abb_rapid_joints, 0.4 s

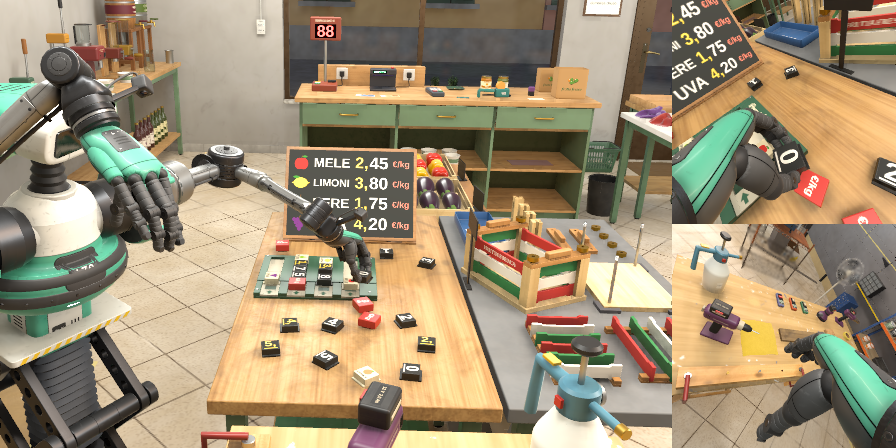R joints 123 35 -66 83 -101 106 -136, 515 -153 462, 0 0 -100, 100 0 0, 96, tips 15 -12 123, 21 106 124, 4 106 125, -13 107 122, -28 104 102. L joints 93 103 -96 115 45 -84 128, 382 597 87, 33 8 -94, 24 -97 0, 35, tips 15 -22 124, 24 -72 125, 6 -72 125, -10 -42 56, -22 -42 51. Torso joints 249. Base. Camera 1191 -678 775, -54 77 -35, 82 58 2
T_ROB_R: MoveAbsJ [122.8,35.5,-65.7,83.4,-101.3,106.5,-135.7], vmax, fine, tool0;
T_ROB_R: g_MoveTo 96.0;
T_ROB_R: Set_thumb [14.9,-12.0,123.1];
T_ROB_R: Set_index [21.1,105.6,124.2];
T_ROB_R: Set_middle [3.9,106.3,125.3];
T_ROB_R: Set_ring [-12.5,106.7,121.6];
T_ROB_R: Set_little [-28.2,104.4,102.2];
T_ROB_L: MoveAbsJ [93.1,103.1,-95.8,114.5,45.3,-84.2,127.8], vmax, fine, tool0;
T_ROB_L: g_MoveTo 34.9;
T_ROB_L: Set_thumb [15.1,-22.2,124.3];
T_ROB_L: Set_index [23.6,-71.9,125.4];
T_ROB_L: Set_middle [6.3,-72.3,125.2];
T_ROB_L: Set_ring [-10.3,-42.1,56.0];
T_ROB_L: Set_little [-21.8,-42.1,51.2];
Set_torso [249.3];
Set_base [0.0,0.0,0.0];

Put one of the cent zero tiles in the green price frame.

T_ROB_L: MoveAbsJ [90.1,110.2,-97.4,125.5,46.5,-94.4,144.6], vmax, fine, tool0;
T_ROB_L: g_MoveTo 19.7;
T_ROB_L: Set_thumb [16.2,-39.2,120.4];
T_ROB_L: Set_index [22.7,-61.8,123.6];
T_ROB_L: Set_middle [6.0,-64.0,123.0];
T_ROB_L: Set_ring [-9.8,-43.7,55.3];
T_ROB_L: Set_little [-21.4,-41.8,51.5];
Set_base [0.1,-0.1,0.0];
